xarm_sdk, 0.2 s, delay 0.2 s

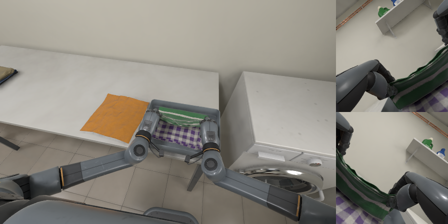R 522 -92 897, 75 4 -66, 66 5 75, 0, tips 16 35 125, 24 52 125, 6 52 125, -13 47 121. L 535 118 899, 76 -9 -65, -64 9 -76, 0, tips 16 -36 125, 24 -52 125, 6 -53 127, -13 -48 121. Base. Head 9 52. Camera 125 11 1466, 61 9 -78, 15 -99 0
right.set_servo_cartesian([522.4, -91.8, 897.4, 131.1, 0.6, 93.3])
right.set_gripper_position(4)
right.move_thumb(16.1, 35.4, 124.9)
right.move_index(23.9, 52.1, 125.4)
right.move_middle(5.6, 52.5, 125.5)
right.move_ring(-12.6, 47.3, 121.5)
left.set_servo_cartesian([535.1, 118.2, 899.0, -130.2, 0.7, -97.0])
left.set_gripper_position(2)
left.move_thumb(15.6, -36.0, 124.7)
left.move_index(23.9, -52.2, 125.4)
left.move_middle(5.6, -53.2, 126.5)
left.move_ring(-12.6, -47.8, 121.0)
base.move(0.0, 0.0, 0.0)
head.move(8.6, 51.6)

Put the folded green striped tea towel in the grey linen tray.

right.set_servo_cartesian([503.0, -89.9, 884.5, 132.7, 0.3, 93.2])
right.set_gripper_position(0)
right.move_thumb(17.5, 49.7, 120.7)
right.move_index(23.0, 43.7, 122.5)
right.move_middle(5.6, 48.1, 123.4)
right.move_ring(-12.1, 47.2, 121.4)
left.set_servo_cartesian([515.6, 119.2, 887.1, -132.2, 0.8, -97.1])
left.set_gripper_position(0)
left.move_thumb(19.5, -59.7, 115.8)
left.move_index(23.0, -38.0, 119.6)
left.move_middle(5.6, -44.0, 121.1)
left.move_ring(-12.7, -48.2, 120.9)
